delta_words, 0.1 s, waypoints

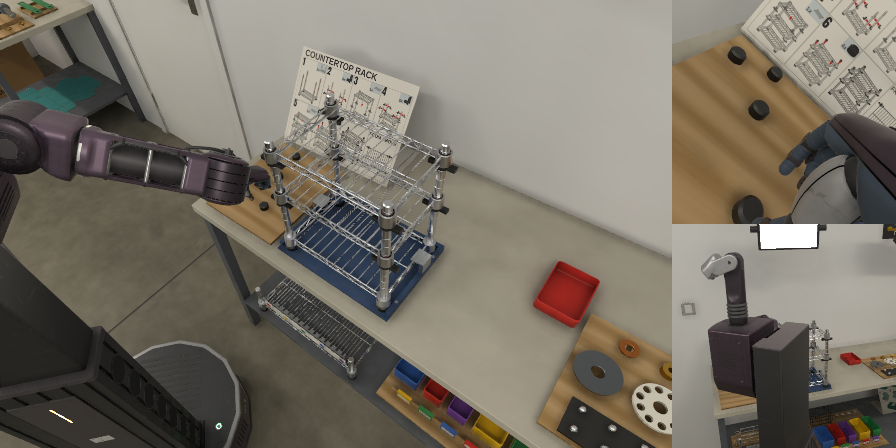R -272 860 854, 0 100 0, 63 0 77, 25, tips 13 14 104, 13 66 105, 5 37 63, -8 34 55, -17 33 50. Base. Camera 934, -5 76 64, 100 6 0

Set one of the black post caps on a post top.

R right 2 down 11 near 1 tipaway 0 open 1t500500500i500500500m501500500r500500500l500500500 B500500500
